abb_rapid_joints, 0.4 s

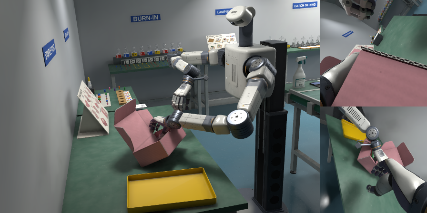R joints 86 41 -96 138 44 -63 64, 401 -19 977, 8 7 -99, 73 68 11, 40, tips 15 19 125, 21 75 125, 4 74 125, -13 75 122, -27 77 109. L joints 51 42 -70 97 95 -26 -61, 565 33 878, 41 -35 -84, -6 91 -41, 51, tips 15 -14 124, 21 -79 125, 4 -81 125, -12 -80 121, -27 -82 109. Torso joints 702. Base. Camera 815 1592 1544, -16 -94 -31, -98 19 -7
T_ROB_R: MoveAbsJ [86.2,41.3,-96.1,137.5,43.6,-63.1,64.2], vmax, fine, tool0;
T_ROB_R: g_MoveTo 40.2;
T_ROB_R: Set_thumb [15.0,19.2,124.5];
T_ROB_R: Set_index [20.8,74.7,125.2];
T_ROB_R: Set_middle [3.9,74.2,125.1];
T_ROB_R: Set_ring [-12.8,75.0,121.6];
T_ROB_R: Set_little [-27.1,77.1,109.4];
T_ROB_L: MoveAbsJ [50.6,41.6,-69.9,96.7,94.8,-25.9,-60.9], vmax, fine, tool0;
T_ROB_L: g_MoveTo 51.1;
T_ROB_L: Set_thumb [14.6,-13.9,123.9];
T_ROB_L: Set_index [21.1,-79.3,125.4];
T_ROB_L: Set_middle [4.1,-80.6,125.1];
T_ROB_L: Set_ring [-12.5,-79.8,121.4];
T_ROB_L: Set_little [-27.4,-82.0,109.3];
Set_torso [701.7];
Set_base [0.0,0.0,0.0];

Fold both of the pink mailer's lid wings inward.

T_ROB_R: MoveAbsJ [86.3,41.3,-96.1,137.6,43.6,-63.1,64.1], vmax, fine, tool0;
T_ROB_R: Set_thumb [15.2,19.4,123.8];
T_ROB_R: Set_index [20.8,74.9,125.3];
T_ROB_R: Set_middle [4.0,73.7,125.0];
T_ROB_R: Set_ring [-12.8,75.6,121.6];
T_ROB_R: Set_little [-27.2,77.3,109.4];
T_ROB_L: MoveAbsJ [44.3,45.1,-65.8,101.1,99.3,-21.5,-70.8], vmax, fine, tool0;
T_ROB_L: g_MoveTo 51.9;
T_ROB_L: Set_thumb [14.7,-14.6,124.2];
T_ROB_L: Set_index [21.3,-79.3,125.8];
T_ROB_L: Set_middle [4.1,-81.7,126.1];
T_ROB_L: Set_ring [-12.5,-80.3,121.7];
T_ROB_L: Set_little [-27.5,-82.1,109.3];
